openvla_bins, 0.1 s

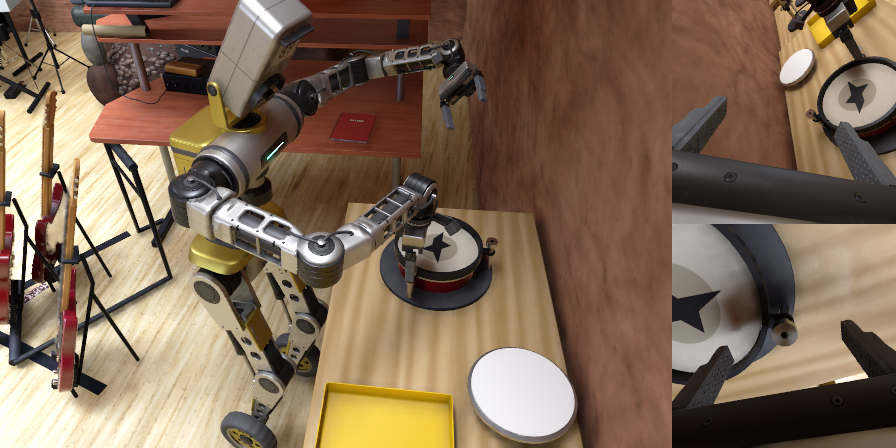R 186 83 1287, 3 75 66, -26 65 -72, 110. L 332 -287 1376, 7 87 -48, -51 44 73, 110. Base. Camera 1060, -3 -75 -66

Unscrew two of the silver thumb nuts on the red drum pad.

128 128 128 128 128 128 255 135 154 133 131 127 134 255 128 128 128
